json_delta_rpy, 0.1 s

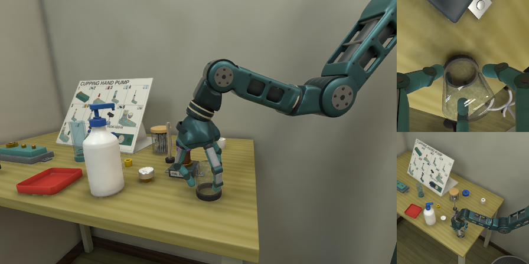R 490 250 41, -18 -5 -98, -94 -29 18, 63, tips 0 -40 152, 35 20 152, -34 20 152. Base. Camera 348 629 261, 38 -89 -24, -92 -39 -2

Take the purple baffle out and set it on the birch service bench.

{"arm": {"position": {"x": 0.3, "y": 0.2, "z": 16.5}, "grip": 0.45}}
